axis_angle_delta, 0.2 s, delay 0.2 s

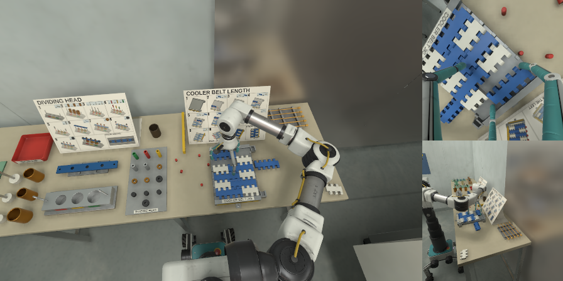R 480 -136 50, -14 -3 -99, 97 21 -14, 142, tips 0 -78 199, 67 38 199, -67 39 200. Base. Head -6 60. Camera 70 -14 993, 49 -5 -87, -10 -99 0

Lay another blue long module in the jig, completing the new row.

position: 2.5 0.8 1.1; rotation: -0.01 0.23 -0.97 6.1; gripper: 11.5; thumb: 0.0 1.6 0.1; index: -1.3 -0.7 0.0; middle: 1.2 -0.8 0.0
base: 0.0 0.0 0.0
